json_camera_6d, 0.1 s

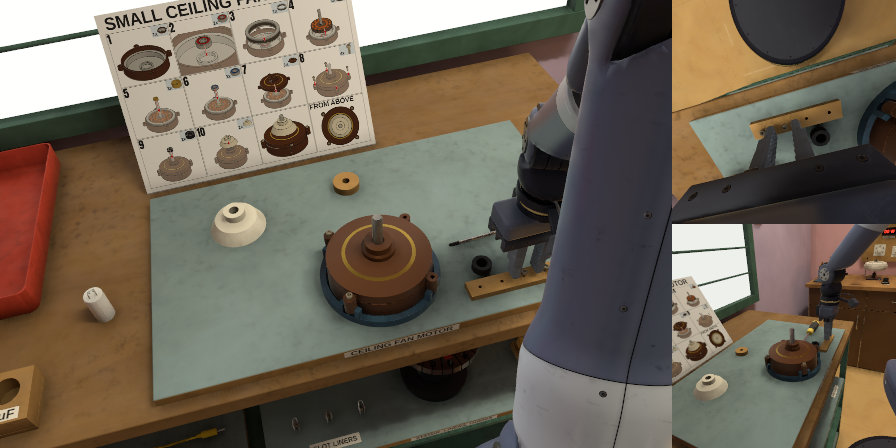R 261 57 774, 8 67 74, -97 23 -11, 23. Base. Camera 674, -8 -68 -73
{"arm": {"position": [0.261, 0.057, 0.774], "rotation": [0.242, 0.703, -0.669, -0.967, 0.230, -0.109], "gripper": 0.023}, "base": [0.000, 0.000, 0.000]}

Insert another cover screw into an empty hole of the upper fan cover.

{"arm": {"position": [0.261, 0.059, 0.777], "rotation": [0.244, 0.703, -0.668, -0.966, 0.233, -0.107], "gripper": 0.023}, "base": [0.000, 0.000, 0.000]}
